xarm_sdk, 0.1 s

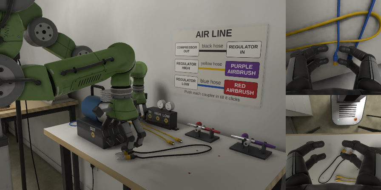R 213 -199 77, 0 0 -100, 0 100 0, 40, tips 18 -28 130, 18 28 131, -18 28 131, -18 -28 131. L 603 155 0, 3 7 -100, 33 94 7, 23, tips 18 20 131, 18 -20 131, -18 -20 131, -18 20 131. Base. Camera -195 -702 362, 68 70 -20, 72 -70 0
right.set_servo_cartesian([212.9, -198.7, 76.7, 180.0, 0.1, -180.0])
right.set_gripper_position(268)
right.move_thumb(18.4, -27.9, 130.3)
right.move_index(18.4, 27.8, 130.9)
right.move_middle(-18.4, 27.8, 130.9)
right.move_ring(-18.4, -27.6, 130.9)
left.set_servo_cartesian([602.9, 155.2, 0.1, 175.9, 0.2, 160.6])
left.set_gripper_position(158)
left.move_thumb(18.4, 19.8, 130.6)
left.move_index(18.4, -19.7, 131.5)
left.move_middle(-18.4, -19.6, 131.5)
left.move_ring(-18.4, 19.5, 130.5)
base.move(0.0, 0.0, 0.0)

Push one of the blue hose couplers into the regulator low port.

right.set_servo_cartesian([212.4, -198.8, 76.8, 180.0, 0.2, -180.0])
right.set_gripper_position(270)
right.move_thumb(18.4, -28.0, 130.3)
right.move_index(18.4, 28.3, 130.7)
right.move_middle(-18.4, 28.3, 130.7)
right.move_ring(-18.4, -28.1, 130.7)
left.set_servo_cartesian([597.4, 151.0, -3.1, 179.3, -0.2, 163.7])
left.set_gripper_position(156)
left.move_thumb(18.4, 19.4, 130.6)
left.move_index(18.4, -19.7, 131.7)
left.move_middle(-18.4, -19.4, 130.3)
left.move_ring(-18.4, 19.0, 130.7)
base.move(0.0, -0.1, 0.0)
